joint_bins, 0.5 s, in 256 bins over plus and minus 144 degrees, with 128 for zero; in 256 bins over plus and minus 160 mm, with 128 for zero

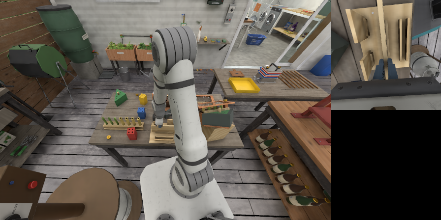R joints -6 27 136 1 17 114, 422 37 107, 0 0 -100, -95 32 0, 8. Torso joints 562. Base. Head -17 50. Camera -1 127 789, 62 -19 -76, -29 -96 0

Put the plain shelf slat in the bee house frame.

131 121 120 128 143 126 0 128 128 128 128 128 128
